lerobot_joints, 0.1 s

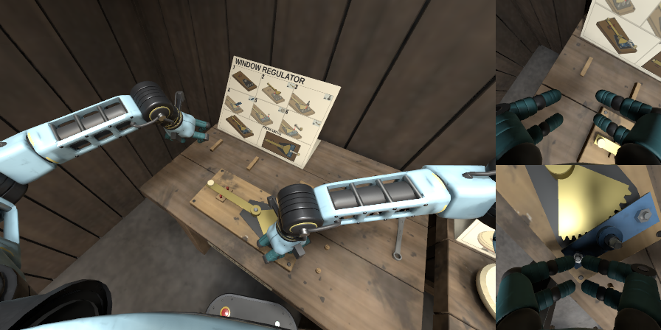R joints 87 29 -107 129 -104 78 -20, 290 -48 849, 0 0 -100, 53 -85 0, 6, tips 19 -11 109, 19 11 109, -19 11 109, -19 -12 109. L joints 69 63 -70 109 -118 72 -39, 561 267 945, 49 -4 -87, 6 -99 8, 40, tips 19 28 112, 19 -28 112, -19 -28 112, -19 28 112. Torso joints 675. Base. Camera 129 14 1370, 62 10 -77, 17 -99 0
{"right_j1.pos": 86.7, "right_j2.pos": 28.7, "right_j3.pos": -106.7, "right_j4.pos": 129.0, "right_j5.pos": -104.3, "right_j6.pos": 77.9, "right_j7.pos": -19.5, "right_grip.pos": 6, "right_thumb_x.pos": 18.7, "right_thumb_y.pos": -11.2, "right_thumb_z.pos": 108.9, "right_index_x.pos": 18.6, "right_index_y.pos": 11.2, "right_index_z.pos": 109.1, "right_middle_x.pos": -18.6, "right_middle_y.pos": 11.4, "right_middle_z.pos": 109.0, "right_ring_x.pos": -18.6, "right_ring_y.pos": -11.6, "right_ring_z.pos": 108.9, "left_j1.pos": 69.3, "left_j2.pos": 62.7, "left_j3.pos": -70.1, "left_j4.pos": 108.9, "left_j5.pos": -117.9, "left_j6.pos": 71.6, "left_j7.pos": -38.6, "left_grip.pos": 36, "left_thumb_x.pos": 18.6, "left_thumb_y.pos": 28.2, "left_thumb_z.pos": 112.5, "left_index_x.pos": 18.6, "left_index_y.pos": -28.3, "left_index_z.pos": 112.5, "left_middle_x.pos": -18.6, "left_middle_y.pos": -28.1, "left_middle_z.pos": 112.3, "left_ring_x.pos": -18.6, "left_ring_y.pos": 28.3, "left_ring_z.pos": 112.5, "t1.pos": 675.4, "forward.pos": 0.0, "left.pos": 0.0, "turn_left.pos": 0.0}

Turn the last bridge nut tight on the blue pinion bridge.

{"right_j1.pos": 85.5, "right_j2.pos": 28.4, "right_j3.pos": -107.6, "right_j4.pos": 128.2, "right_j5.pos": -105.7, "right_j6.pos": 77.3, "right_j7.pos": -19.4, "right_grip.pos": 6, "right_thumb_x.pos": 18.7, "right_thumb_y.pos": -10.4, "right_thumb_z.pos": 109.1, "right_index_x.pos": 18.6, "right_index_y.pos": 10.7, "right_index_z.pos": 109.3, "right_middle_x.pos": -18.6, "right_middle_y.pos": 10.9, "right_middle_z.pos": 108.9, "right_ring_x.pos": -18.6, "right_ring_y.pos": -11.8, "right_ring_z.pos": 108.9, "left_j1.pos": 69.3, "left_j2.pos": 62.6, "left_j3.pos": -70.1, "left_j4.pos": 108.8, "left_j5.pos": -117.9, "left_j6.pos": 71.6, "left_j7.pos": -38.6, "left_grip.pos": 36, "left_thumb_x.pos": 18.5, "left_thumb_y.pos": 29.1, "left_thumb_z.pos": 112.2, "left_index_x.pos": 18.6, "left_index_y.pos": -28.2, "left_index_z.pos": 112.6, "left_middle_x.pos": -18.6, "left_middle_y.pos": -28.6, "left_middle_z.pos": 112.6, "left_ring_x.pos": -18.6, "left_ring_y.pos": 28.5, "left_ring_z.pos": 112.4, "t1.pos": 675.3, "forward.pos": 0.1, "left.pos": -0.1, "turn_left.pos": 0.0}
